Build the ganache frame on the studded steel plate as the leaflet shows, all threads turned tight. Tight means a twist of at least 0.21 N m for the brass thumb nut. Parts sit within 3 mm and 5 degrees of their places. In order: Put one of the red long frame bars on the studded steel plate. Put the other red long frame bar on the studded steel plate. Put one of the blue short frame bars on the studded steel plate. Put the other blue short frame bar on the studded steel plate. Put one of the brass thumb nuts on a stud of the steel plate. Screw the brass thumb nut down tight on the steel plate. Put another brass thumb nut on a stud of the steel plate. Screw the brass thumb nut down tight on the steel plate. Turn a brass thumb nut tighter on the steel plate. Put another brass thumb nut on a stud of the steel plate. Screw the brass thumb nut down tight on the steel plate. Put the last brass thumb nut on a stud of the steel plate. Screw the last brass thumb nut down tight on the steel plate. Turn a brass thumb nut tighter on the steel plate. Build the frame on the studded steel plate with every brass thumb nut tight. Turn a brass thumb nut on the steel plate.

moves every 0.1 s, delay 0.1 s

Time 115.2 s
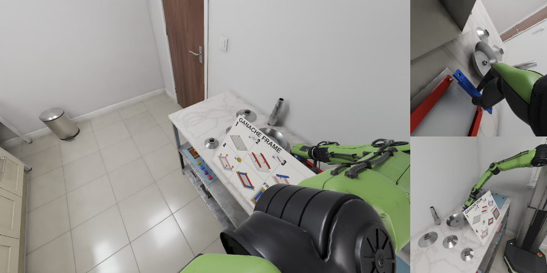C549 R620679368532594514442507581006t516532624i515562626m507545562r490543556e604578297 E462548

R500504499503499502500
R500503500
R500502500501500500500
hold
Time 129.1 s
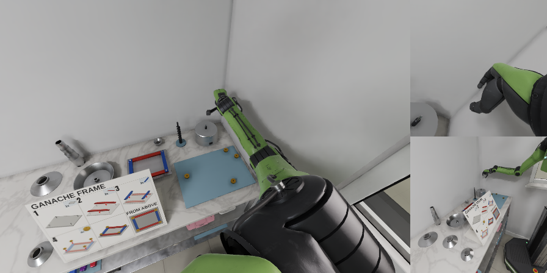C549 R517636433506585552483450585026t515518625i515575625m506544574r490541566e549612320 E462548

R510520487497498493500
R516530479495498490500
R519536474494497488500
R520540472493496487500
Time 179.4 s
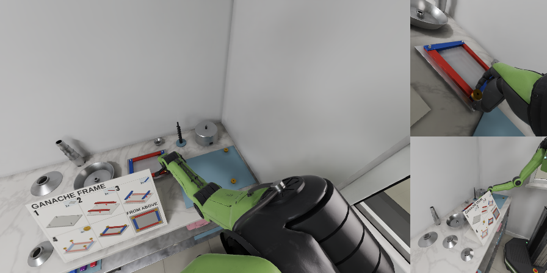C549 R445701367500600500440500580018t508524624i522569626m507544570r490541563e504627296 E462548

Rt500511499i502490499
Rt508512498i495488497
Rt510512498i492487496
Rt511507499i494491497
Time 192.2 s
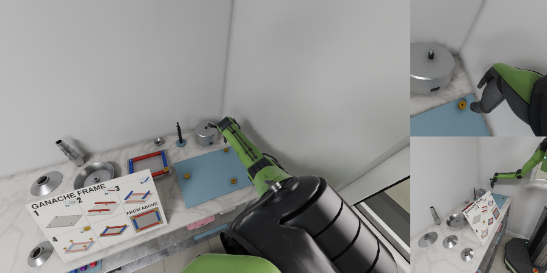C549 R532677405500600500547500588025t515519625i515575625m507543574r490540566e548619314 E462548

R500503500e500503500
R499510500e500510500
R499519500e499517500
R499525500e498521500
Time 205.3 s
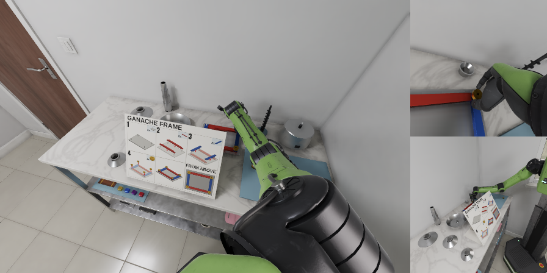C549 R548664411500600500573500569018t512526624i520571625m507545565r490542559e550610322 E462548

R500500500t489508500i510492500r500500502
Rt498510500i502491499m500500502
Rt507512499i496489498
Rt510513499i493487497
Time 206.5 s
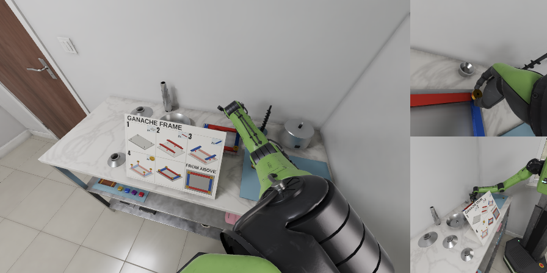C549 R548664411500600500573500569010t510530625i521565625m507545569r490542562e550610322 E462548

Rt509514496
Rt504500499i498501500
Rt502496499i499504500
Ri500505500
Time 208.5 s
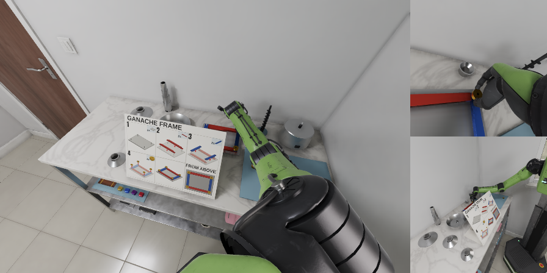C549 R548664411500600500573500569011t511530625i519566625m507545569r490542562e550610322 E462548

Rt505500499i497501500
Rt503498500i499503500
Rt502496500i499505500
Rt498497500i501504500
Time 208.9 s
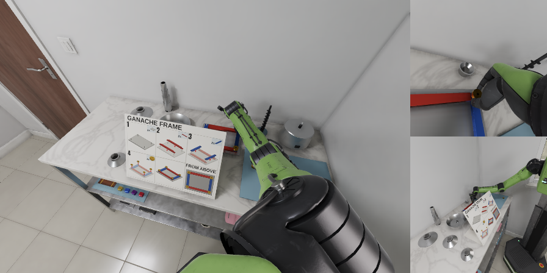C549 R548664411500600500573500569014t517528625i515569625m507545570r490542562e550610322 E462548

Rt491499500i508501500
Rt484503500i514496500
Rt483507500i515493500
Rt490508500i510492500
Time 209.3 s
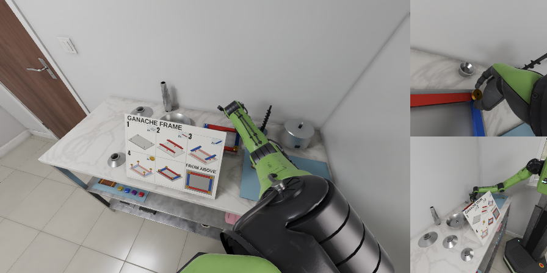C549 R548664411500600500573500569015t506527625i525569625m507545570r490542562e550610322 E462548

Rt500510499i502491498
Rt508513498i495488497
Rt510513498i493487496
Rt511508499i495492498
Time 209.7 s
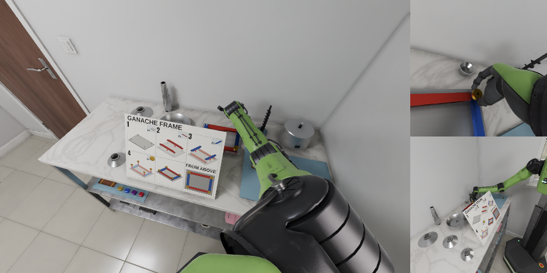C549 R548664411500600500573500569002t501535624i530560624m507545570r490542562e550610322 E462548

Ri494493497
Rt512508498
Rt512509498i493493497
Rt513510497i494492497
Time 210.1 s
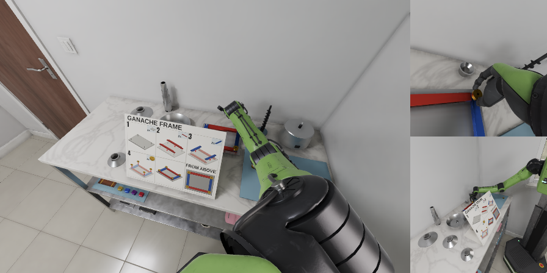C549 R548664411500600500573500569006t504533625i526562625m507545570r490542562e550610322 E462548

Rt513511497i493491497
Rt512512496i494490497
Rt511513496i495489497
hold
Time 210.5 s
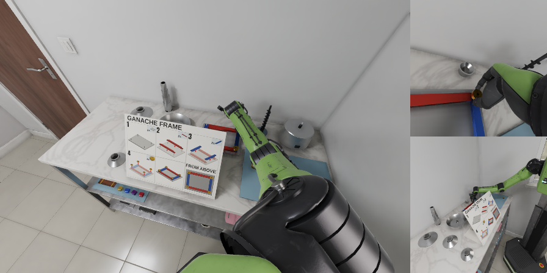C549 R548664411500600500573500569011t513529625i518566625m507545570r490542562e550610322 E462548

Rt503499499i498502500
Rt501496499i499505500
hold
Rt494497500i505503500
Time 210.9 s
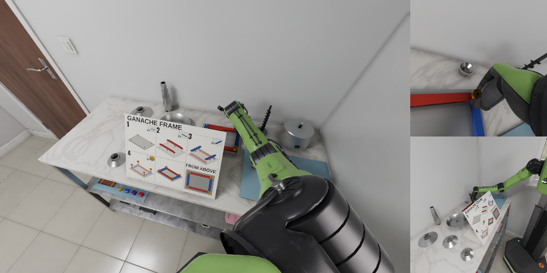C549 R548664411500600500573500569015t517527624i514569625m507545570r490542562e550610322 E462548

Rt487501500i512499499
Rt483506500i516494499
Rt487509500i513492500
Rt495510500i505491500
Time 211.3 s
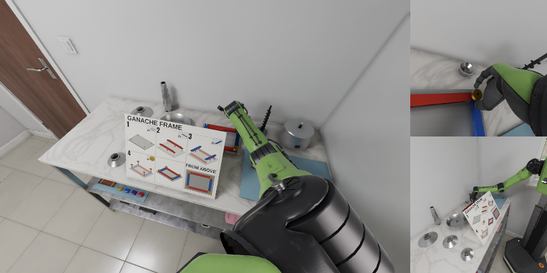C549 R548664411500600500573500569013t503528624i528568625m507545570r490542562e550610322 E462548

Rt505512499i497489498
Rt510513499i493487497
R500500500t511509500i494491498
Rt511508499i495493497
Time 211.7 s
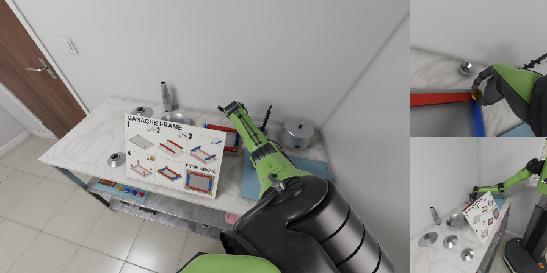C549 R548664411500600500573500569002t501536625i529560625m507545570r490542562e550610322 E462548

Rt512508499i495493497
Rt512508497i494493496
Rt513509497i493492497
Rt513510496i493492496
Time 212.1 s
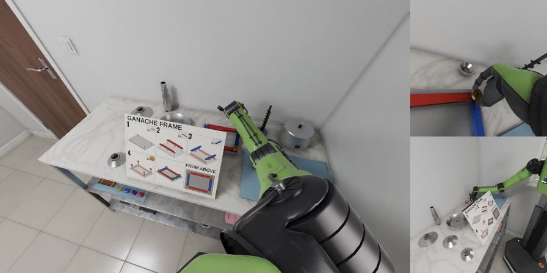C549 R548664411500600500573500569006t505532625i526563625m507545570r490542562e550610322 E462548

Rt512512496i493490496
Rt511513496i494489497
Rt509514496
Rt504500499i498501500
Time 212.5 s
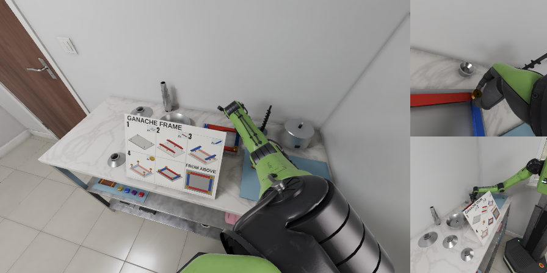C549 R548664411500600500573500569011t515529625i516566625m507545570r490542562e550610322 E462548

Rt502497500i499504500
Rt501496500i499505500
Rt497497500i502503500
Rt490499500i510500500
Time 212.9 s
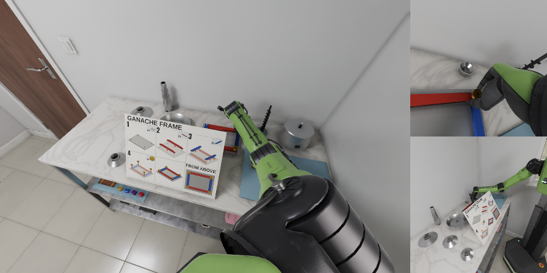C549 R548664411500600500573500569016t517527625i514571625m507545570r490542562e550610322 E462548

Rt484504500i515496500
Rt484507500i515493500
Rt491509499i508492499
Rt501511499i500490498
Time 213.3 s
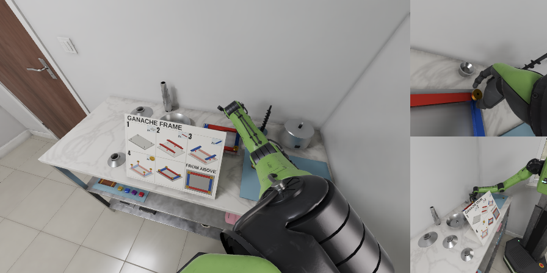C549 R548664411500600500573500569011t500530625i531566625m507545570r490542562e550610322 E462548

Rt508513499i494487497
Rt510513499i493488497
Rt511508499i495492498
Rt512508499i495493497
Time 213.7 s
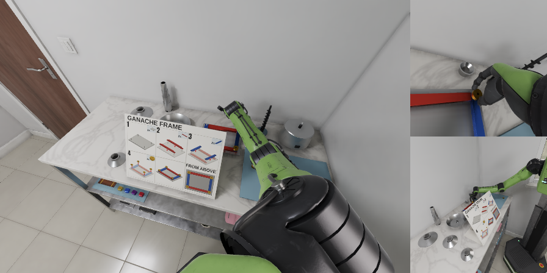C549 R548664411500600500573500569002t501536625i529560625m507545570r490542562e550610322 E462548

Rt512508498i494493497
Rt512509497i493493496
Rt513510497i493492497
Rt513511496i493491496
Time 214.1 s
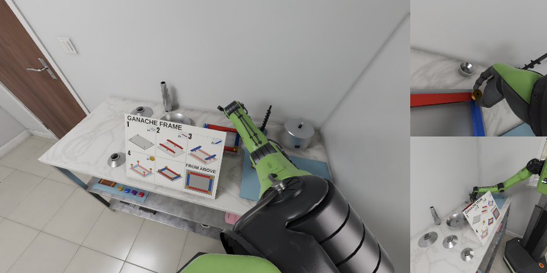C549 R548664411500600500573500569007t506532625i524564625m507545570r490542562e550610322 E462548

Rt512512496i494489497
Rt510513496
Rt508514496i499488497
Rt503498500i499502500
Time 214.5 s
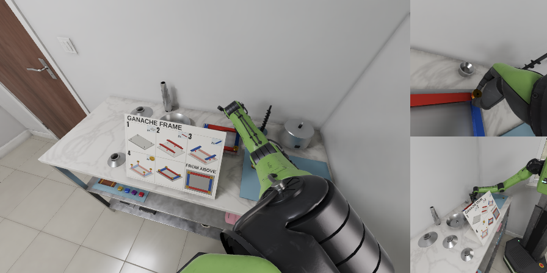C549 R548664411500600500573500569011t515529625i515566625m507545570r490542562e550610322 E462548

Rt502496500i499505500
Rt499496500i500505500
Rt492498500i506502500
Rt486502500i513498500
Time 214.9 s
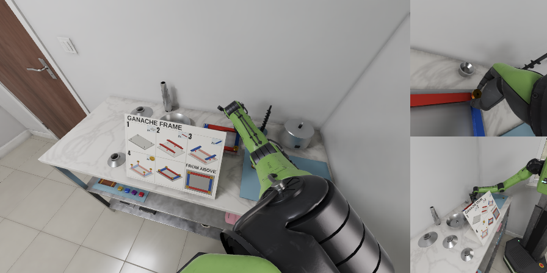C549 R548664411500600500573500569017t517526625i515571625m507545570r490542562e550610322 E462548

Rt483506500i516493500
Rt488508499i511492499
Rt497510499i503491499
Rt506513499i496489498
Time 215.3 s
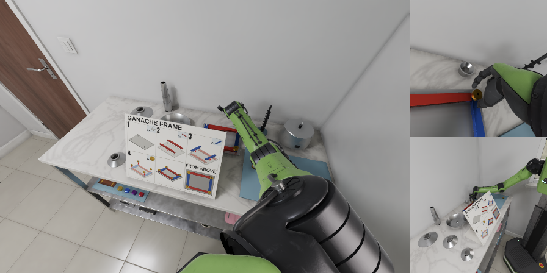C549 R548664411500600500573500569008t499532625i531564625m507545570r490542562e550610322 E462548

Rt510513499i493487497
R500500500t511508500i494492498
Rt512508499
Rt512508498i495493497
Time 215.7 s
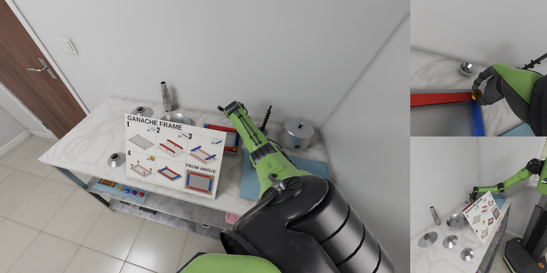C549 R548664411500600500573500569003t502535625i528561625m507545570r490542562e550610322 E462548

Rt512509497i494492496
Rt512510497i493492496
Rt513511496i493491496
Rt512512496i494490496
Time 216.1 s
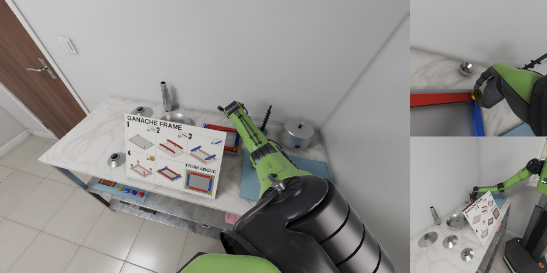C549 R548664411500600500573500569009t507531625i523564625m507545570r490542562e550610322 E462548

Rt511513496i495489497
Rt509514496
Rt504499499i498501500
Rt502496499i499504500
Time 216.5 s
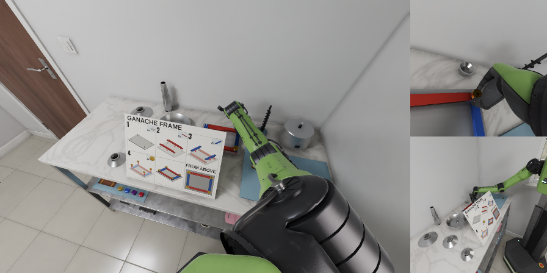C549 R548664411500600500573500569011t516530625i515567625m507545570r490542562e550610322 E462548

Rt501496500i500505500
Rt495497500i503503500
Rt488500500i511500500
Rt483505500i515495500
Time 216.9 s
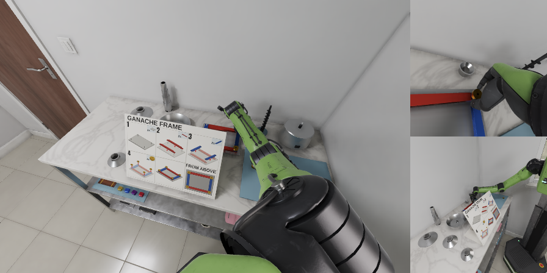C549 R548664411500600500573500569018t515525624i516571625m507545570r490542562e550610322 E462548

Rt485508500i515493500
Rt493509500i506491499
Rt503512499i498489498
Rt509513499i493487497
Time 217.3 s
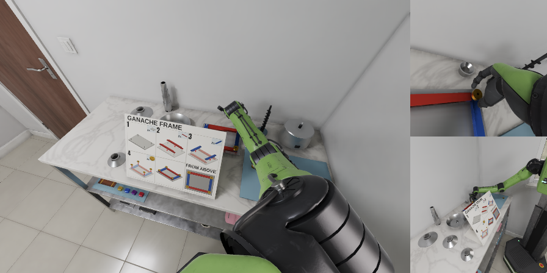C549 R548664411500600500573500569006t499533625i532563625m507545570r490542562e550610322 E462548

Rt512509500
Ri495492498
Rt512508499i495493497
Rt512509498i494492497
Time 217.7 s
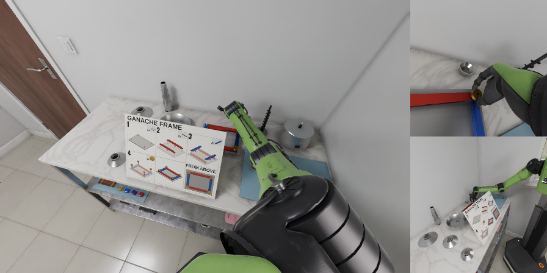C549 R548664411500600500573500569004t503534625i528561625m507545570r490542562e550610322 E462548

Rt512509496i493492496
Rt513510496i493491496
Rt513511496i493491496
Ri494489497
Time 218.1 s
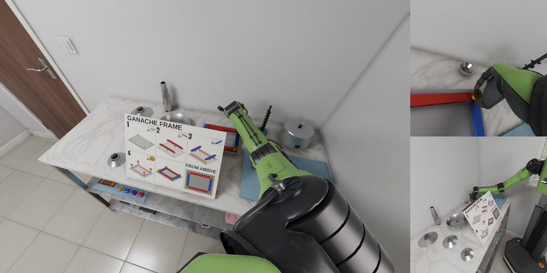C549 R548664411500600500573500569010t509530625i521565625m507545570r490542562e550610322 E462548

Rt510514496
Rt504500499i497501500
Rt503498500i499503500
Rt501496500i499505500
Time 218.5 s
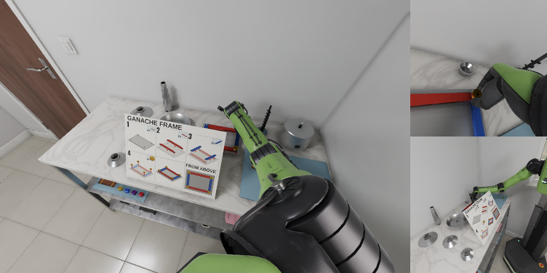C549 R548664411500600500573500569013t516529625i515567625m507545570r490542562e550610322 E462548

Rt498497500i501504500
Rt491499500i508501500
Rt485503500i514496500
Rt484507500i516493500
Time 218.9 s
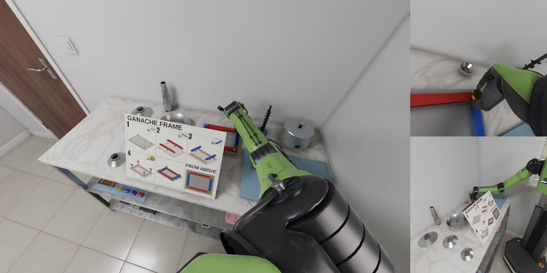C549 R548664411500600500573500569017t512526625i519571625m507545570r490542562e550610322 E462548

Rt490508499i510492499
Rt499510499i501491498
Rt507513499i495488497
Rt510513499i493487497
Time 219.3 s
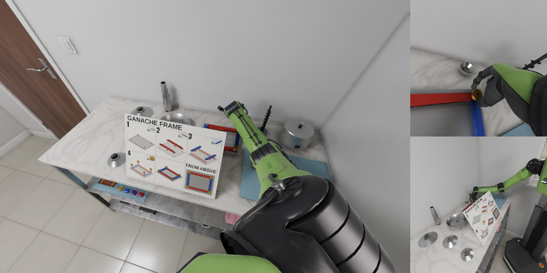C549 R548664411500600500573500569004t500534624i530561624m507545570r490542562e550610322 E462548

Rt511508499i495492498
Rt511508499
Rt512508498i494493497
Rt512509498i493493497
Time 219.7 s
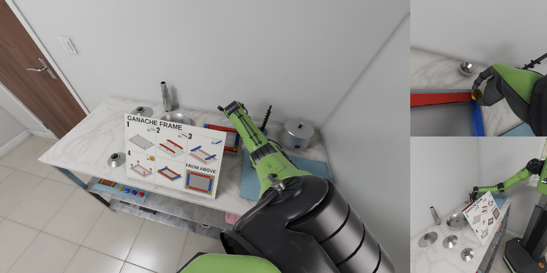C549 R548664411500600500573500569004t503534625i528561625m507545570r490542562e550610322 E462548

Rt513510497i493492497
Rt513511496i493491496
Rt512512496i494490496
Rt511513496
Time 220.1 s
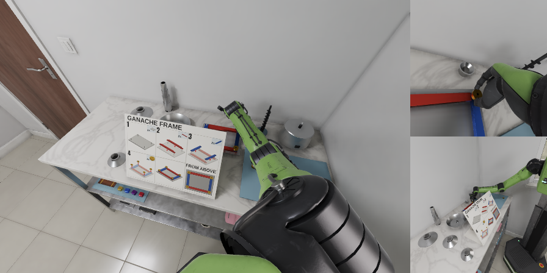C549 R548664411500600500573500569010t510530625i520565625m507545570r490542562e550610322 E462548

Ri498488497
Rt504499499i498502500
Rt502496499i498505500
Rt500496500
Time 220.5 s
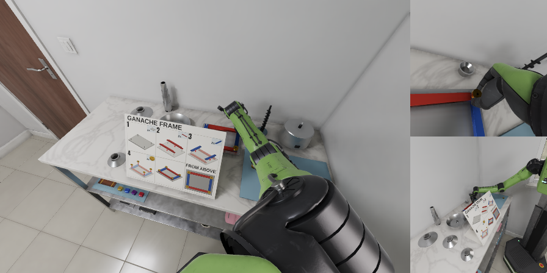C549 R548664411500600500573500569013t517528625i515568625m507545570r490542562e550610322 E462548

Rt494497500i505503500
Rt487501500i512499500
Rt483506500i516494500
Rt487509500i513492500
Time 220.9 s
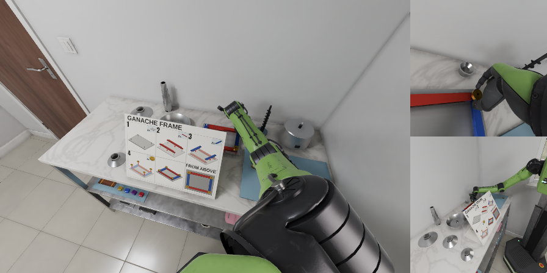C549 R548664411500600500573500569017t509526624i523570625m507545570r490542562e550610322 E462548

Rt495510500i505491499
Rt505512499i497489498
Rt510513499i493487497
R500500500t511509499i494491498
